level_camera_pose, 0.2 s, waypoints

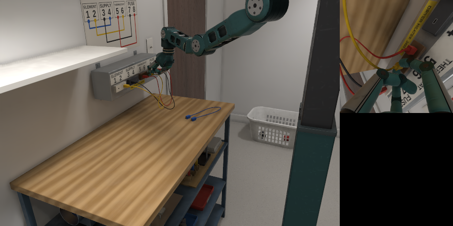R -109 395 1487, -62 72 31, -64 -69 34, 23, tips 0 30 106, 13 8 150, -13 7 150. Base. Camera 603, -1 39 92, 100 4 0
R473599622438572531436431534023t500500500i500500500m500500500 B500500500

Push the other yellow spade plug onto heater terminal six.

R470599623436570532438429533009i484490490m516490490
